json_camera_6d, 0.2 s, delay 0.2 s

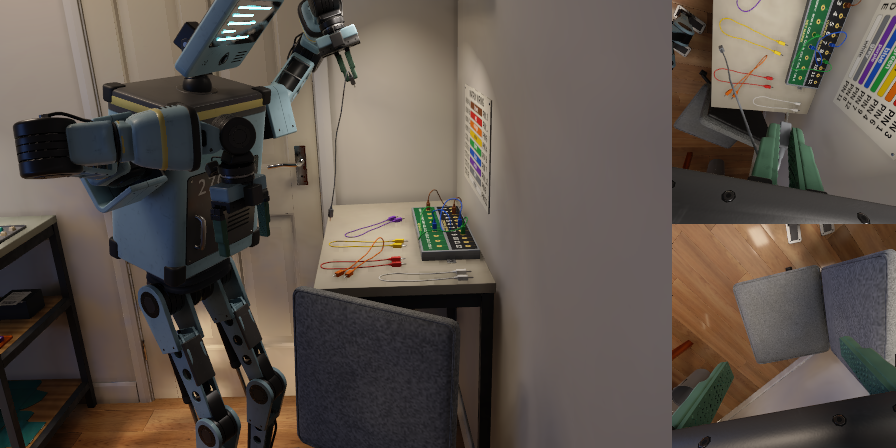R -177 31 1167, 6 95 32, 53 -30 79, 110. L 40 -402 1622, 35 93 12, 93 -34 -13, 11. Base. Camera 637, -6 -95 -32
{"right": {"position": [-0.177, 0.031, 1.167], "rotation": [-0.844, -0.120, 0.522, 0.532, -0.302, 0.791], "gripper": 0.110}, "left": {"position": [0.040, -0.402, 1.622], "rotation": [0.084, -0.158, 0.984, 0.932, -0.336, -0.133], "gripper": 0.011}, "base": [0.000, 0.000, 0.000]}

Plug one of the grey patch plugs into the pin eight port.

{"right": {"position": [-0.177, 0.031, 1.167], "rotation": [-0.844, -0.120, 0.522, 0.532, -0.302, 0.791], "gripper": 0.110}, "left": {"position": [0.040, -0.402, 1.622], "rotation": [0.084, -0.158, 0.984, 0.933, -0.336, -0.133], "gripper": 0.000}, "base": [0.000, 0.000, 0.000]}
